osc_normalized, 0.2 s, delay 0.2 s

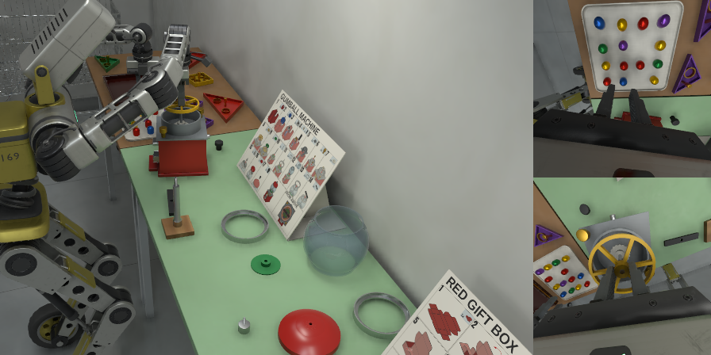R 438 88 240, 0 0 -100, -22 -98 0, 25. L 379 363 157, 0 0 -100, 97 -26 0, 26. Base. Camera 29 -1518 1024, 34 77 -54, 92 -38 5

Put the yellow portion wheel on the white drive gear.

[-0.002, 0.005, -0.011, 0.006, 0.010, -0.005, 0.73, 0.000, 0.000, 0.000, 0.000, 0.000, 0.000, 0.52, 0.000, 0.000, 0.000]
